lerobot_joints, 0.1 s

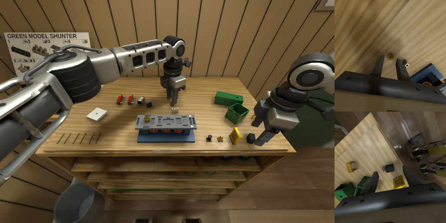R joints 99 72 -100 123 91 -88 -19, 356 -290 62, 0 0 -100, -94 35 0, 67. L joints 89 -2 -91 48 90 -88 -9, 545 -19 47, 0 0 -100, -86 -51 0, 33. Torso joints 396. Base. Head 0 45. Camera 121 0 391, 71 0 -71, 0 -100 0
{"right_j1.pos": 98.9, "right_j2.pos": 72.1, "right_j3.pos": -99.8, "right_j4.pos": 123.1, "right_j5.pos": 91.4, "right_j6.pos": -87.7, "right_j7.pos": -19.1, "right_grip.pos": 61, "left_j1.pos": 88.9, "left_j2.pos": -2.3, "left_j3.pos": -91.1, "left_j4.pos": 48.3, "left_j5.pos": 89.8, "left_j6.pos": -88.5, "left_j7.pos": -8.6, "left_grip.pos": 30, "t1.pos": 395.9, "forward.pos": 0.0, "left.pos": 0.0, "turn_left.pos": 0.0, "pan.pos": 0.0, "tilt.pos": 45.0}

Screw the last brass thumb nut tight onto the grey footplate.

{"right_j1.pos": 98.8, "right_j2.pos": 72.1, "right_j3.pos": -99.8, "right_j4.pos": 123.1, "right_j5.pos": 91.4, "right_j6.pos": -87.7, "right_j7.pos": -19.1, "right_grip.pos": 61, "left_j1.pos": 88.0, "left_j2.pos": -2.9, "left_j3.pos": -91.3, "left_j4.pos": 47.2, "left_j5.pos": 89.3, "left_j6.pos": -87.7, "left_j7.pos": -9.3, "left_grip.pos": 30, "t1.pos": 395.9, "forward.pos": 0.0, "left.pos": 0.0, "turn_left.pos": 0.0, "pan.pos": 0.0, "tilt.pos": 45.0}
